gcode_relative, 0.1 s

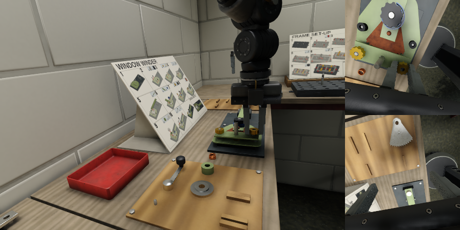R 484 -324 1033, 0 0 -100, -98 -20 0, 110. L 362 51 919, 0 0 -100, -95 -31 0, 22. Base. Camera 236 549 1126, 59 -75 -29, -80 -59 -11

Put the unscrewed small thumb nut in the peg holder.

T2 G91 G1 X0.7 Y-0.6 Z8.6 A0.0 B0.0 C0.0 S0.3
